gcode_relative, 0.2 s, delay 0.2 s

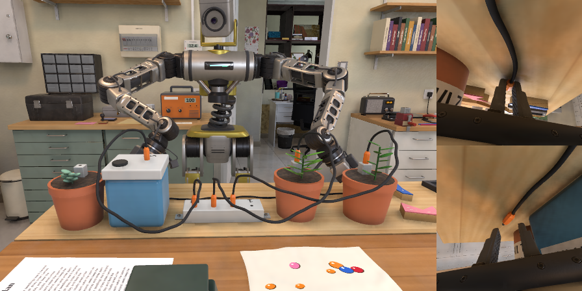R 538 -279 878, 40 -53 -74, 80 61 0, 32. L 535 418 856, 27 61 -74, -92 40 0, 12. Base. Camera 1290 -36 1206, -96 3 -26, 3 100 1

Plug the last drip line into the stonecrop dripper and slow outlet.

T1 G91 G1 X-0.2 Y-0.4 Z-8.0
T2 G91 G1 X0.0 Y0.0 Z0.0 A0.0 B0.0 C0.0 S0.0
